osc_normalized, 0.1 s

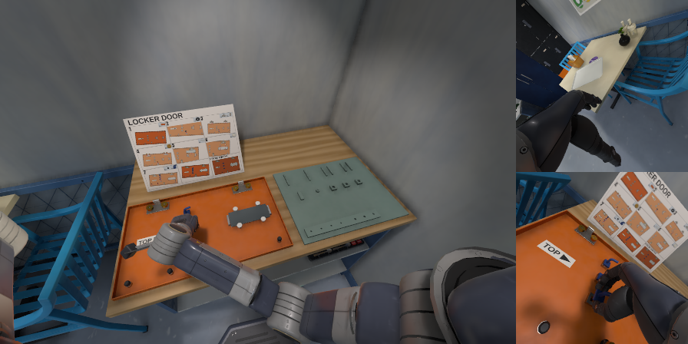R 431 164 49, 0 0 -100, 100 9 0, 19, tips 15 30 124, 24 63 125, 6 64 125, -10 43 56, -22 42 51. L 110 605 222, 0 0 -100, -43 -90 0, 96, tips 15 12 123, 21 -106 124, 4 -106 125, -13 -107 122, -28 -104 102. Base. Camera 111 -12 667, 67 -13 -73, -19 -98 0

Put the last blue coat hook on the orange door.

[-0.002, 0.000, -0.016, 0.000, 0.000, 0.000, 0.92, 0.000, 0.000, 0.000, 0.000, 0.000, 0.000, 0.000, 0.000, 0.000, 0.000, 0.000, 0.000, 0.000, 0.000, 0.000, 0.000, 0.000, 0.000, 0.000, 0.000, 0.000, -1.00, 0.000, 0.000, 0.000, 0.000, 0.000, 0.000, 0.000, 0.000, 0.000, 0.000, 0.000, 0.000, 0.000, 0.000, 0.000, 0.000, 0.000, 0.000]
